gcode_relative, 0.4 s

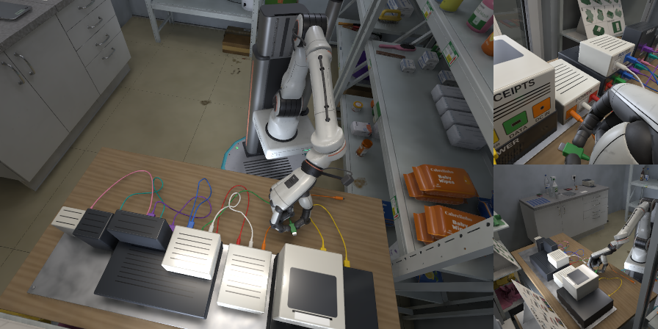R 637 -194 73, 47 7 -88, 6 -100 -4, 2, tips 26 49 155, 26 81 157, 9 64 89, -14 61 79, -32 59 72. Base. Camera 854 -434 810, -54 18 -82, 24 97 5

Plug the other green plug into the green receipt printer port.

G91 G1 X-2.2 Y3.7 Z-26.8 A-0.9 B-1.2 C15.8 S0.0
